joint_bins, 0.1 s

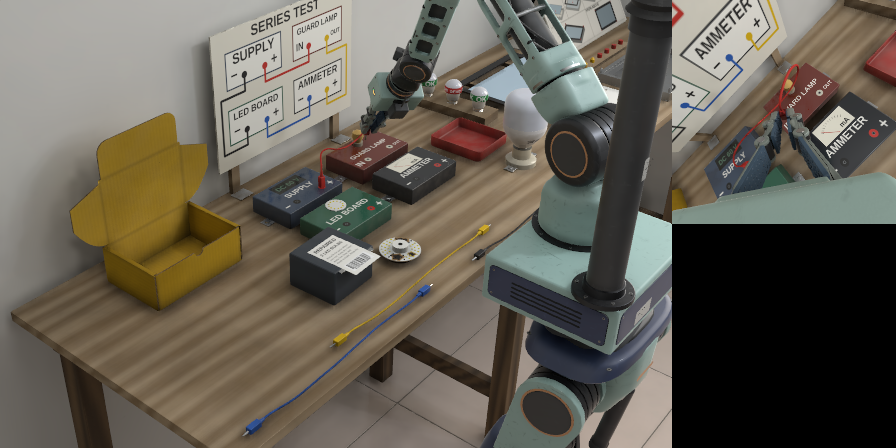R joints 14 46 -11 102 -43 -10 60, 653 -252 142, 59 -23 -78, -51 -85 -13, 11. Torso joints 437. Base. Camera -503 1221 1090, 55 -64 -54, -76 -65 0

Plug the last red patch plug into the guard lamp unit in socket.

122 135 121 124 133 127 125 0 128 128 128 128
